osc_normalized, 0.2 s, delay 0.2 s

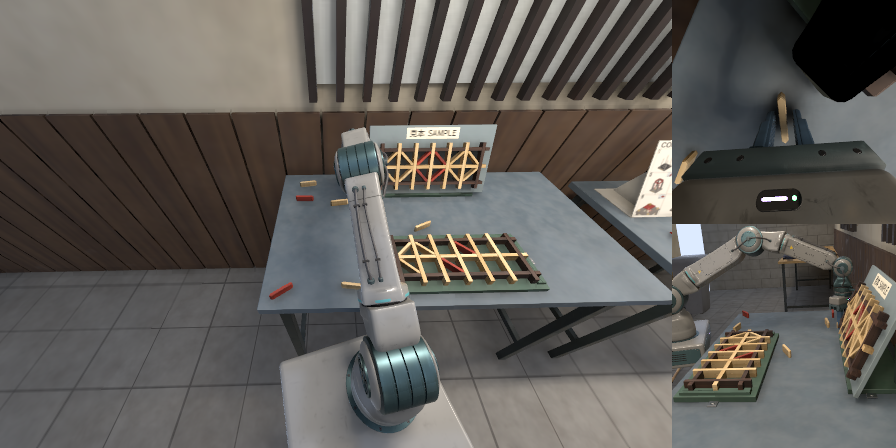R 706 -156 17, 0 0 -100, -85 -53 0, 24. Base. Camera 0 127 622, 66 -19 -73, -28 -96 0

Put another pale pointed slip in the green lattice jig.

[0.000, 0.000, 0.000, 0.000, 0.000, 0.000, 1.00, 0.000, 0.000, 0.000]
